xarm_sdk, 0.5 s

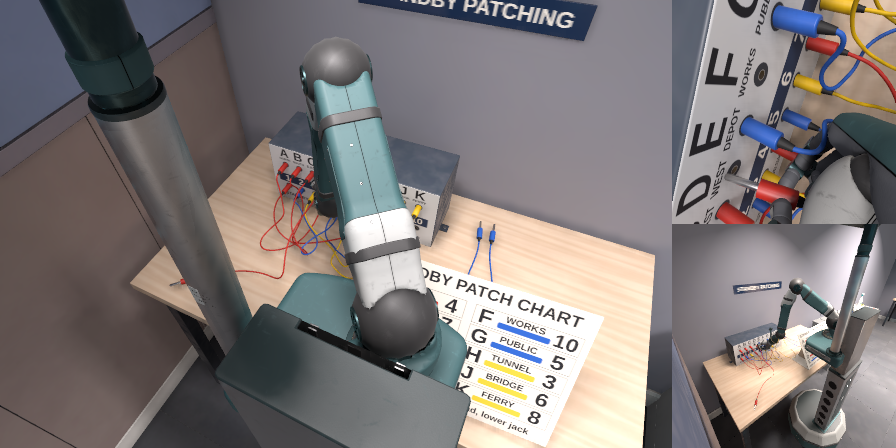R 468 369 136, 51 83 -22, 17 -34 -92, 2, tips 16 34 106, 18 57 108, 6 45 62. Base. Camera -233 -90 963, 56 33 -76, 46 -89 -5
arm.set_servo_cartesian([467.6, 369.2, 135.6, -103.1, -18.6, -27.3])
arm.set_gripper_position(20)
arm.move_thumb(15.6, 34.1, 106.0)
arm.move_index(18.3, 57.3, 108.2)
arm.move_middle(6.4, 45.3, 62.5)
base.move(0.0, 0.0, 0.0)

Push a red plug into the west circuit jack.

arm.set_servo_cartesian([458.7, 371.8, 136.9, -102.1, -18.0, -27.6])
arm.set_gripper_position(0)
arm.move_thumb(20.6, 56.1, 93.1)
arm.move_index(23.8, 35.3, 93.2)
arm.move_middle(6.4, 45.3, 62.6)
base.move(0.3, 0.0, -0.1)
